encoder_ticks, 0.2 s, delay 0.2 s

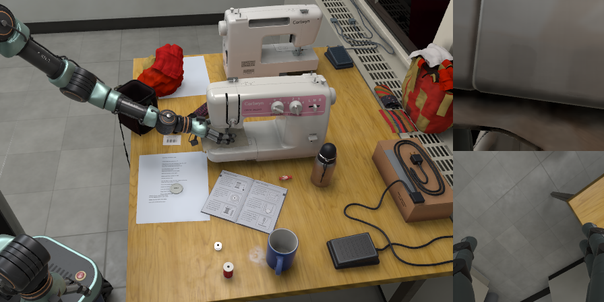R joints 56 0 58 0 -114 -90, 657 -237 1123, 0 0 -100, 0 100 0, 126, tips 0 -75 146, 12 74 147, -12 74 147. L joints 14 28 52 -74 -17 24, 624 617 942, 79 55 -28, -60 80 -11, 84, tips 0 58 145, 12 -43 147, -12 -43 147. Torso joints 863. Camera 1112 -395 1984, -31 63 -72, 89 46 2
2686,2048,2709,2047,750,1024,126,0,-75,146,12,74,147,-12,74,147,2207,2361,2634,1211,1857,2322,84,0,58,145,12,-43,147,-12,-43,147,863

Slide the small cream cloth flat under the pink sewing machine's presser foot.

2687,2047,2705,2046,752,1024,126,0,-75,146,12,74,147,-12,74,147,2195,2362,2647,1264,1861,2273,84,0,58,145,12,-42,147,-12,-43,146,863
